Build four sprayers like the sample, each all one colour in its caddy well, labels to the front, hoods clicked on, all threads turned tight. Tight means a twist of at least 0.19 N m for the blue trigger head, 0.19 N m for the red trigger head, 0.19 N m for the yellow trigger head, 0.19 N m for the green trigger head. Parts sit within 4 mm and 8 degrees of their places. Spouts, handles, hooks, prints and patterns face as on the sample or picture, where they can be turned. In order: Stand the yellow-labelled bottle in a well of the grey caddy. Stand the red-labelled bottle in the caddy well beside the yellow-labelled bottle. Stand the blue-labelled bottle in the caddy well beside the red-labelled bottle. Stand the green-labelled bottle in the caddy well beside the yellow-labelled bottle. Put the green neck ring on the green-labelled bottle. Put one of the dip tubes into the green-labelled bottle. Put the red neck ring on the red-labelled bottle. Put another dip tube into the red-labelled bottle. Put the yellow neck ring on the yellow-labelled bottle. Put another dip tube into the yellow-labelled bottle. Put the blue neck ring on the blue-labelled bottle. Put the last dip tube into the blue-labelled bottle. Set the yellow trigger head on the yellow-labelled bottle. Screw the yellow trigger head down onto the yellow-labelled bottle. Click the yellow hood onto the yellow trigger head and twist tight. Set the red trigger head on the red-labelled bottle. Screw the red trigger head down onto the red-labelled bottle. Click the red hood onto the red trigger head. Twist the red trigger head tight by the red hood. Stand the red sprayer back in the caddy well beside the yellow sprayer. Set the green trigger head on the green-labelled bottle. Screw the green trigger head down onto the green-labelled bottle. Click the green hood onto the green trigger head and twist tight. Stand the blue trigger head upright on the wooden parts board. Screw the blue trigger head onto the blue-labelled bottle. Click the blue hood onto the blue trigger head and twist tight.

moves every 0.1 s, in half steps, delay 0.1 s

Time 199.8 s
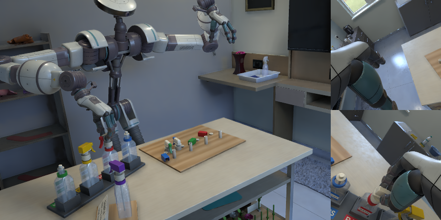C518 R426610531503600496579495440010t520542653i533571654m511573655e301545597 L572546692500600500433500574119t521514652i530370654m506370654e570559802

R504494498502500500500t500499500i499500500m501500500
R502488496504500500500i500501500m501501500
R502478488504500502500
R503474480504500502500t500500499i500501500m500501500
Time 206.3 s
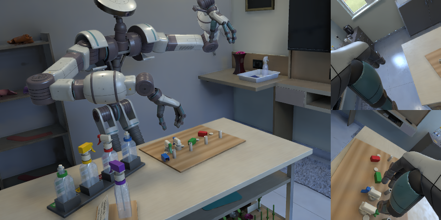C518 R493627587500600500590500544044t521526653i533591654m509590654e357567570 L572546692500600500433500574119t521514652i530370654m506370654e570559802

R588544578502458500500e618540497
R586546578502458500500e620540503
R588546576500460500500e622538511
R586544576500462498500e622538519
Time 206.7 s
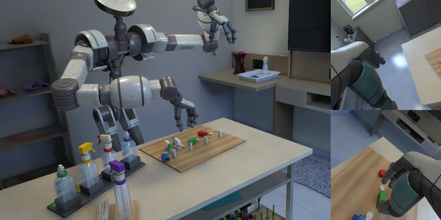C518 R512637603500600500573500569044t521526653i533591654m509590654e382575569 L572546692500600500433500574119t521514652i530370654m506370654e570559802

R578540572500464498500e613534523
R568536562500468500500e601528525
R553528547500476500500e579520524
R537520533500482500500
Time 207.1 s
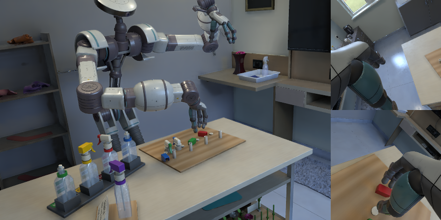C518 R528645617499600501553500585044t521526653i533591654m509590654e406582574 L572546692500600500433500574119t522514652i530370654m506370654e570559802

R520510516
hold
R500500498498500498500
hold
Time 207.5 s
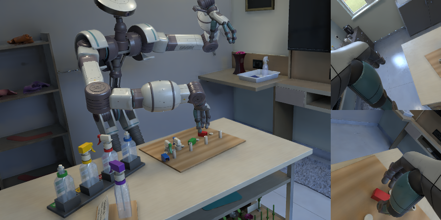C518 R532647620499600500548500588044t521526653i533591654m509590654e414584577 L572546692500600500433500574119t521514652i530370654m506370654e570559802

R498500500500500500500
R500502502t500502500m500499500
R500512502t500505500i500496500m500496500
R502524500t500509500i500492500m500492500
R500530500t500510500i500490500m500490500
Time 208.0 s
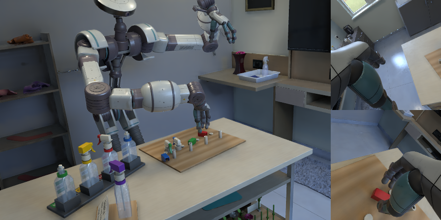C518 R532648620500600500548500588041t521528653i533590654m509589654e414584577 L572546692500600500433500574119t521514652i530370654m506370654e570559803

R500526500502500498500t500511500i500489500m500489500
R500518500t500509500i500490500m500494500
R502512500500500500500t501506498i500498499m500497499
R500510500t502518493i499494497m499493496
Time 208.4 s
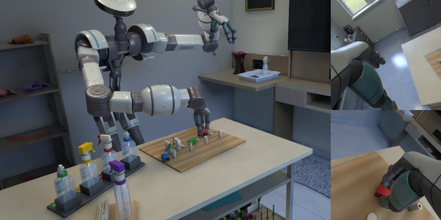C518 R532653621501600501548499588020t522538654i534578655m509578655e414587578 L572546692500600500433500574119t521514652i530370654m506370654e570559803

Rt503529488i498488495m499488494
Rt503529489m499488495
Rt503529489i498487496m499487495
hold
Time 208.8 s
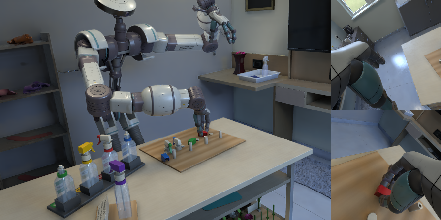C518 R532653620500600501548499588018t522540652i534578654m509577653e414587578 L572546692500600500433500574119t521514652i530370654m506370654e570559803

hold
R488492490500512500500
R473478475500524500500e451480479
R453462459500538500500e419468468
R437454448500550500500e395462467
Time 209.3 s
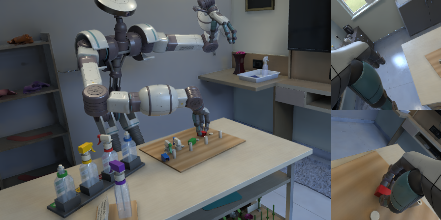C518 R529652618500600501555500584018t522540652i533578654m509578653e409586576 L573546692500600500433500574119t521514652i530370654m506370654e570559803

R425452440500558500500e377460471
R422448436500562498500e372456479
R422452434500566500500
R422452432500566500500
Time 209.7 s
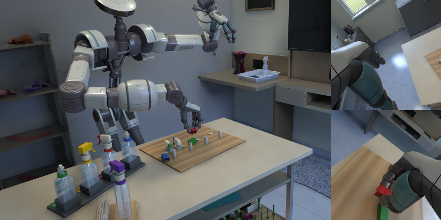C518 R515642606500600500583500556018t522540652i533578654m509578653e385577570 L572546692500600500433500574119t521514652i530370654m506370654e570559803

R422452432500566500500
R420454434500566500500
R420456434500566500500e400466511
R420456434500566500500e408466516
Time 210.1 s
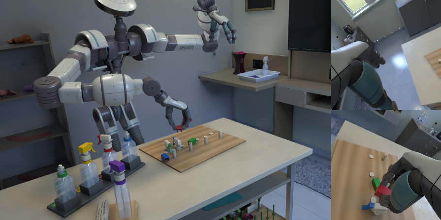C518 R498632592500600500599500511018t522540652i533578654m509578653e361570570 L572546692500600500433500574119t521514652i530370654m506370654e570559803

R422456432500566500500e418468518
R422456432500568500500
R422458432500568502500
R420458434500566502500
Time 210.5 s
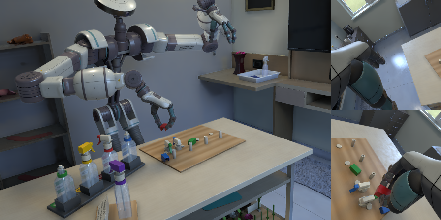C518 R481622578501600500593499463018t522540652i533578654m509578653e342563574 L572546692500600500433500574119t521514652i530370654m506370654e570559803

R420460432498566502500
R420464432498568502500e464472513
R422464432500568502500
R420464430500568502500
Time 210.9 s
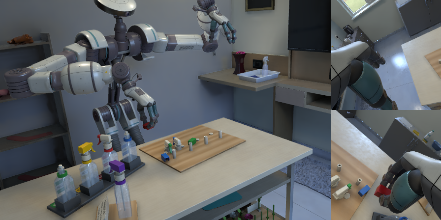C518 R464614564501600500565499424018t522540652i533578654m509578653e331558578 L572546692500600500433500574119t521514652i530370654m506370654e570559803

R420464430500568504500
R420468432500568504500
R420470432500568502500
R420476432500568502500
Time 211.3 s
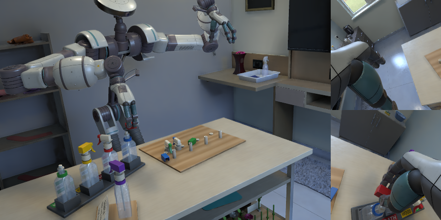C518 R447606550501600500521499402018t522540652i533578654m509578653e325555580 L572546692500600500433500574119t521514652i530370654m506370654e570559802

R426482436500564504500e502490498
R433490442502556504500
R449500455502544504500
R465512469502532504500
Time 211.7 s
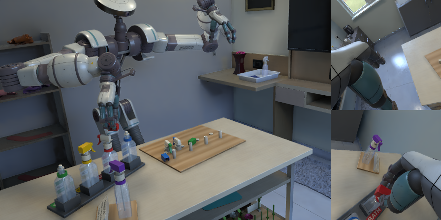C518 R431601536501600500476500403018t522540652i533578654m509578653e324553581 L572546692500600500433500574119t521514652i530370654m506370654e570559803

R484512486500516502500
R496506496
R500502500500500502500
hold
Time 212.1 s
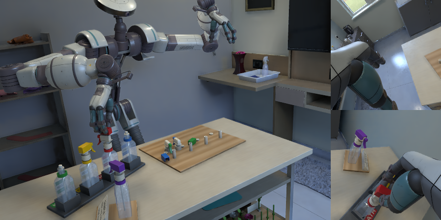C518 R426603532501600500462500408018t522540652i533578654m509578653e324553581 L572546692500600500433500574119t521514652i530370654m506370654e570559802

Rt502528490i498486496
R498504500502500502500
R496508500504500504500
R498512500
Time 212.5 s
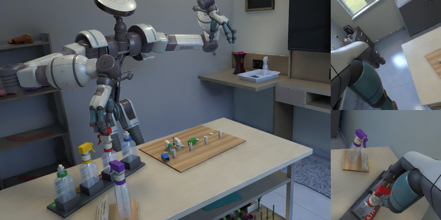C518 R426603532500600500462500408018t521540652i533578654m509578654e324553581 L572546692500600500433500574119t521514652i530370654m506370654e570559803

R500512500
R500512500
R500512500
R500512500
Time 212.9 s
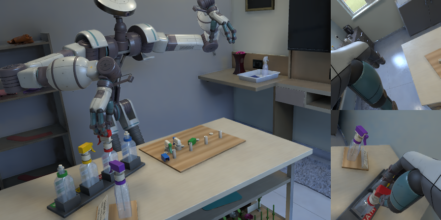C518 R426606532498600502462501408018t521540652i533578654m509578654e325554580 L572546692500600500433500574119t521514652i530370654m506370654e570559803

R500512500
R500512500
R500510500
R500510502
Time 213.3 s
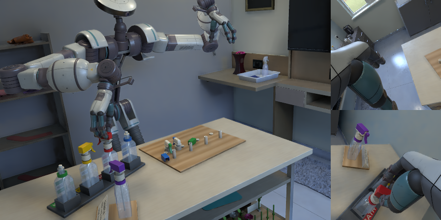C518 R426608532498600502462501408018t521540652i533578654m509578654e325555580 L572546692500600500433500574119t521514652i530370654m506370654e570559803

R500510502
R500512500
R500500500
hold
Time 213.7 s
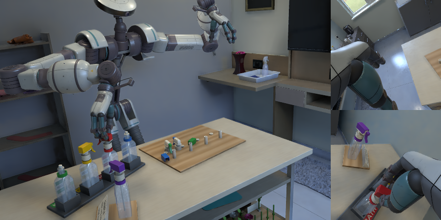C518 R426609532498600501462500408018t521540652i533578654m509578654e325555580 L572546692500600500433500574119t521514652i530370654m506370654e570559803

hold
hold
hold
hold
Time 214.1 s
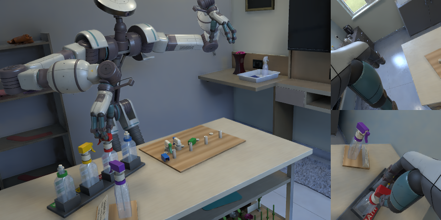C518 R426609532498600502462501408018t521540652i533578654m509578654e325555580 L572546692500600500433500574119t521514652i530370654m506370654e570559802

R500502500
R500508500i498485495
R500514500
R498518502
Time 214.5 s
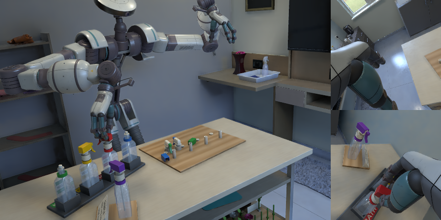C518 R426609532498600501462501408018t521540652i533578654m509578654e325555580 L572546692500600500433500574119t521514652i530370654m506370654e570559803

R498524502
R500528500
R500530500t504528489i498487495
R500530500
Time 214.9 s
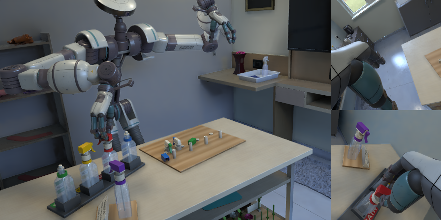C518 R426610532499600500461500408017t521540652i533578654m509578653e325555581 L572546693500600500433500574119t521514652i530370654m506370654e570559803

R498532500
hold
hold
R500530500
R500522500504504500500
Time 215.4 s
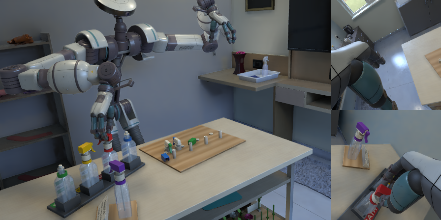C518 R426610532499600500462500408017t521540652i533578653m508578653e325556581 L572546693500600500433500574119t521514652i530370654m506370654e570559803

R500514500504510500500
R500510498502520502500
R500508500502528502500
R502506500502534502500
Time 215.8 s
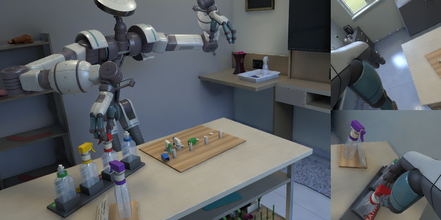C518 R426610532499600501452500412018t521540652i533578653m508578653e327556580 L572546692500600500433500574119t521514652i530370654m506370654e570559802

R502506500502536502500
R502504500502536500500
R502504502502534500500
R502506502502534502500
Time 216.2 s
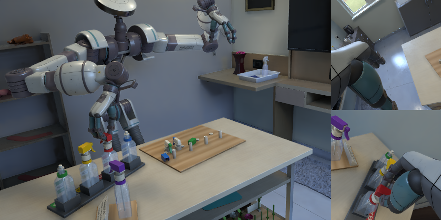C518 R426610532499600502432501427018t521540652i533578653m508578653e333559577 L572546692500600500433500574119t521514652i530370654m506370654e570559802

R502506502502534502500
R502504500500536502500
R502504500500534502500
R500504498502524500500
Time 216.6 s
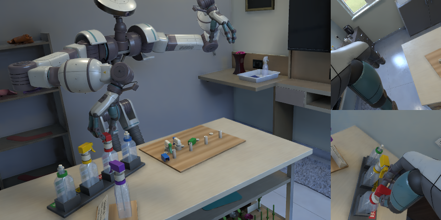C518 R426610533499600502416501446018t521540652i533578653m508578653e340551573 L572546692500600500433500574119t522514652i530370654m506370654e570559802

R500504498502510500500
hold
hold
Rt503524492i499488497m500488496e504484498
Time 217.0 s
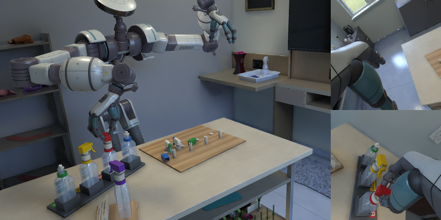C518 R426610532499600503412501452018t521540652i533578653m508578653e342547572 L572546692500600500433500574119t521514652i530370654m506370654e570559802

Rt501510497i500495499m500495498
R502502500t500499500i499500500m499500500
R502502500502498500500i499501500m499501500
Rm500501500
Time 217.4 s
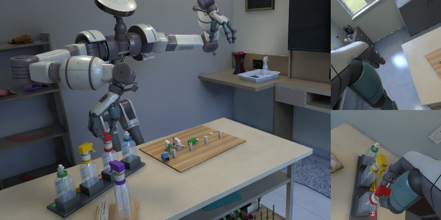C518 R426610533499600503412500452021t521538652i533579654m508579654e343545572 L572546692500600500433500574119t521514652i530370654m506370654e570559802

R500498500500498500500t500500499i500501500m500501500
R500484500500496500500t500499500i500502500m500502500
R500470500500492500500t500493500i501507500m500507500e490480504
R500470500500470498500t500490501i501509500m501508500e472476511
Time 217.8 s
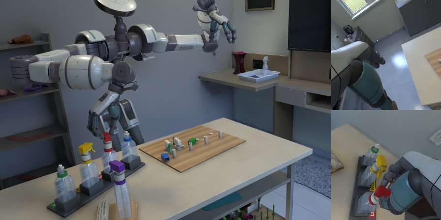C518 R426608532499600503413501450024t521537652i533581654m508581654e342544572 L572546692500600500433500574119t521514652i530370654m506370654e570559802

R498480500500444500500t500492501e452484519
R494490500500418500500i500503501m500502501e429496530
R496496500500402500500i500500501e405502544
R496498498500392498500i500499500
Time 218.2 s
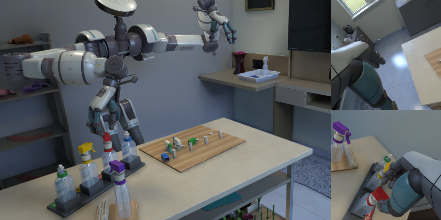C518 R426604532497600503444501417041t521528653i534590654m509588654e334541575 L572546692500600500433500574119t521514652i530370654m506370654e570559802

R496500500500386498500
R496502500500390496500i500499500
R496500500500396496500
R498500498500406496500
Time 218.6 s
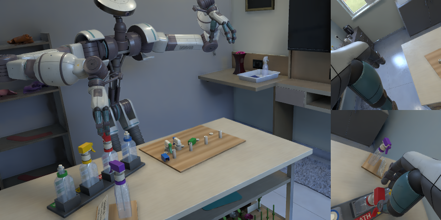C518 R426604532496600501519501402040t521528653i534588654m509588655e313543587 L572546692500600500433500574119t521514652i530370654m506370654e570559803

R500498496500416496500
R502498496500424496500
R502500496500428496500
R500502498502430496500
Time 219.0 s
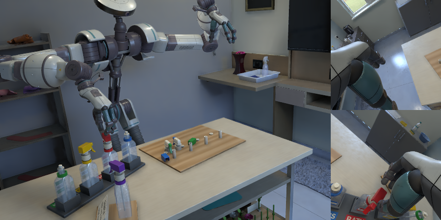C518 R426603532497600498571500430040t521528653i534588655m509588655e304544595 L572546692500600500433500574119t521514652i530370654m506370654e570559803

R498504500502430496500
R498506498502430496500
R500504498502430498500
R500500496502430498500
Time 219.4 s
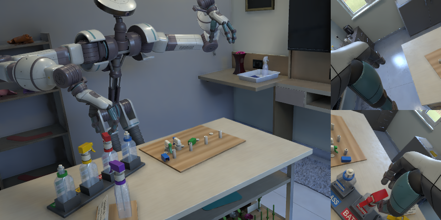C518 R426604532500600497596499473040t521528653i534588655m509588655e303544595 L572546692500600500433500574119t521514652i530370654m506370654e570559803

R500500496502428500500e537492467
R500500496502426500500
R500496498500422500500
R502498498500438500500
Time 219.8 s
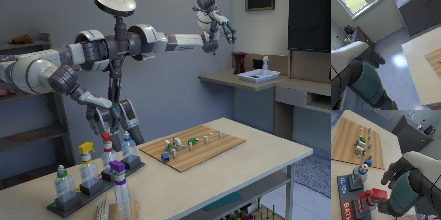C518 R426604531502600498597498524040t521528653i534588655m509588655e310543589 L572546692500600500433500574119t521514652i530370654m506370654e570559802

R502500498502460500500
R500500500502478502500
hold
hold
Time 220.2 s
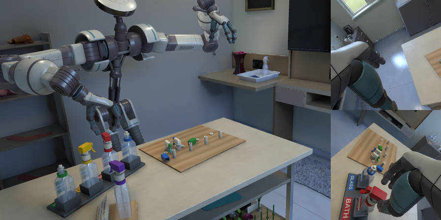C518 R426604531503600498587498549040t521528653i534588655m509588655e318543584 L572546692500600500433500574119t521514652i530370654m506370654e570559802

R500502500
R498514504502502502500t500504500i500496500m501496500
R498526508t500507500i500493500m501492500
R498530508502502502500t500510500i500490500m500490500
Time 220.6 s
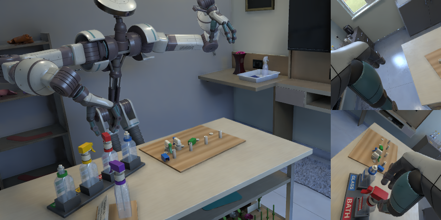C518 R426605532502600499588499548036t521530653i534586655m509585655e318543584 L572546692500600500433500574119t521514652i530370654m506370654e570559802

R500528506502502502500t500511500i500489500m500489500
R500520504t500509500i500495500m500494500
R500512502t500499500i500499500m500499500
R498512500t502511496i499495498m499495497
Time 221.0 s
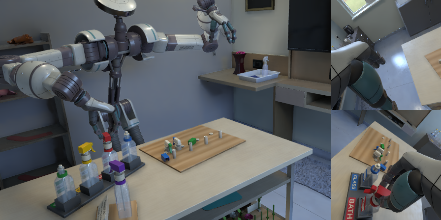C518 R426609533501600500588499547020t521537654i534577655m509577655e318544584 L572546692500600500433500574119t521514652i530370654m506370654e570559802

Rt503523492i498489496m499490495
Rt504530489i498486495m499487494
Rt504530489i498486495m499486494
Rt504530489
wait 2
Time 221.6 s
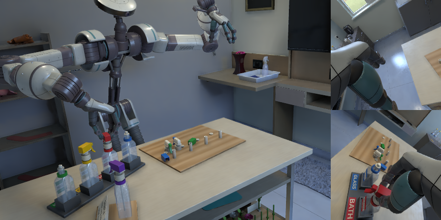C518 R426610533501600500588499547018t521538653i534576654m509576654e318544584 L572546692500600500433500574119t521514652i530370654m506370654e570559802

R498504498500504500500
R500504500500510500500
R500504500500520502500
R500504500500530502500
R500504500500538500500
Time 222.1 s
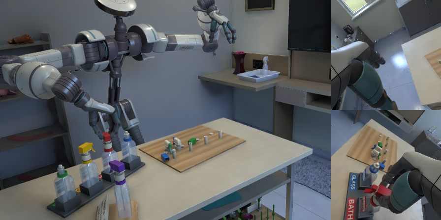C518 R426610533501600500591499541018t521538653i534576654m509576654e316544585 L572546692500600500433500574119t521514652i530370654m506370654e570559802

R500502500500542498500
R498502500500542500500
R500504500500540500500
R500502500500540500500
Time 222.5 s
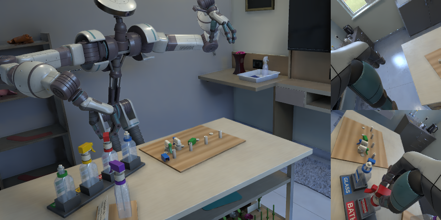C518 R426610533500600500599500513018t521538653i534576654m509576654e311544589 L572546692500600500433500574119t522514652i530370654m506370654e570559802

R500502500498542500500
R502502500498542500500
R502504500500540498500
R502504500500540498500
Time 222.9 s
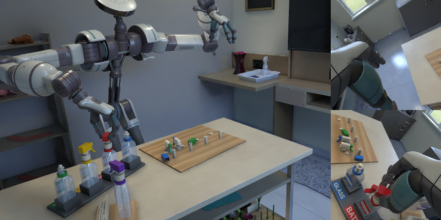C518 R426610533500600500599500484018t521538653i534576654m509576654e306544593 L572546692500600500433500574119t521514652i530370654m506370654e570559802

R500502500500540500500
R500502500500540500500
R500504500498542500500
R500502500498542502500
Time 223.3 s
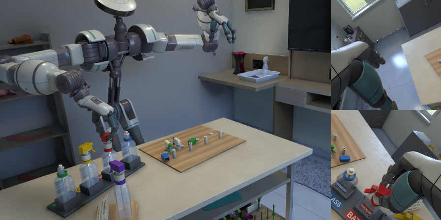C518 R427610533501600501590500457018t521538653i534576654m509576654e303545595 L572546692500600500433500574119t521514652i530370654m506370654e570559802

R500502500500540502500
R502504498500540500500
R502502498500540500500
R500502498498540502500
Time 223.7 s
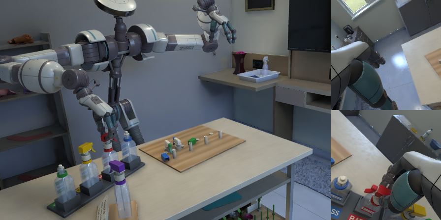C518 R427610533501600501574500432018t521538653i534576654m509576654e303545595 L572546692500600500433500574119t521514652i530370654m506370654e570559802

R500504498498540502500
R502504498500540500500
R502502500500540500500
R500504498500540502500
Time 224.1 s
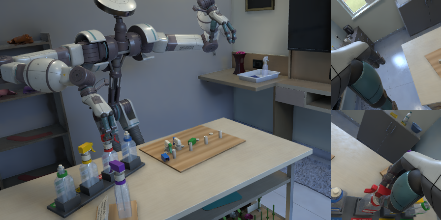C518 R427610532501600500551500414018t521538653i534576654m509576654e305545594 L572546692500600500433500574119t521514652i530370654m506370654e570559802

R500504498500540502500
R502502500500540502500
R500502498500540502500
R500504498500540502500
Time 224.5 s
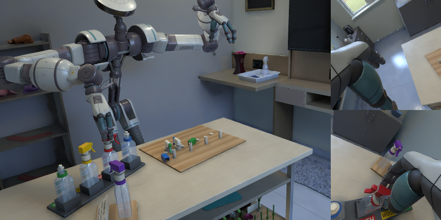C518 R427610532501600500524500403018t521538653i534576654m509576654e309545590 L572546692500600500433500574119t521514652i530370654m506370654e570559802

R500504498500542502500
R502504500500542502500
R502504498500542502500
R500504498502542502500
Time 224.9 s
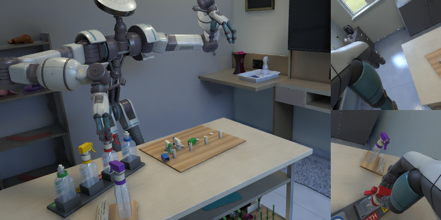C518 R427610532501600500495500400017t517539652i534574654m509578654e316546585 L572546692500600500433500574119t521514652i530370654m506370654e570559802

R500504498502542500500t511529489i498489496m498483493
R500504500500536500500
R498504500500526502500
R498504500502518502500t515529490i498491497m498481493
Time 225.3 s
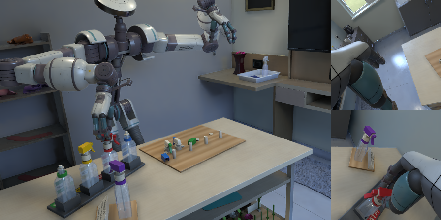C518 R427611532501600500468500405017t514539652i533572653m509580655e323547581 L572546692500600500433500574119t521514652i530370654m506370654e570559802

R500500500500494500500
Rt517530490i498492497m498481492
hold
hold
